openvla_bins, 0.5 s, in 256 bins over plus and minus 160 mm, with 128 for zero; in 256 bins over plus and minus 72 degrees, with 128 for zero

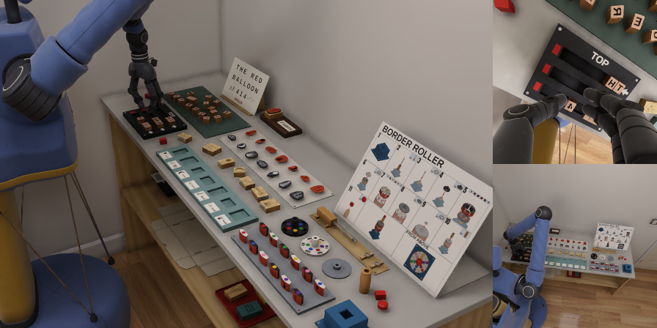R -370 -218 2280, 4 87 50, 83 24 -49, 27, tips 0 -25 176, 15 24 178, -15 24 178. Base. Camera 1065, 0 -85 -52

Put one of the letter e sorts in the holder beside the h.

201 98 177 129 129 130 47 128 128 128 128 128 128 128 128 128 128 128 128
